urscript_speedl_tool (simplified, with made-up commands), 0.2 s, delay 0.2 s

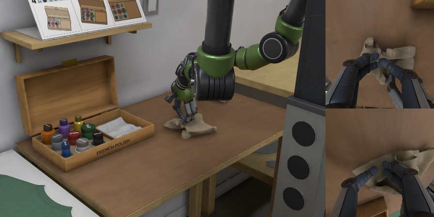R 97 687 1532, 2 94 -34, 66 -27 -70, 10, tips 0 -13 145, 12 14 147, -12 14 147. L 90 648 1437, 12 99 6, -64 2 77, 0, tips 0 8 142, 12 -9 145, -12 -9 144. Base. Camera 1527, 0 39 92, 100 -1 0

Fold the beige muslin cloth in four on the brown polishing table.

right: speedl(in_tool([0.013, -0.053, -0.015, 0.06, 0.00, 0.03]), a=5)
right: rq_move(216)
right: set_thumb([0.000, 0.000, 0.000])
right: set_index([0.000, 0.000, 0.000])
right: set_middle([0.000, 0.000, 0.000])
left: speedl(in_tool([-0.003, 0.051, 0.009, 0.00, 0.00, 0.00]), a=5)
left: rq_move(255)
left: set_thumb([0.000, 0.000, 0.000])
left: set_index([0.000, 0.000, 0.000])
left: set_middle([0.000, 0.000, 0.000])
set_base([0.000, 0.000, 0.00])
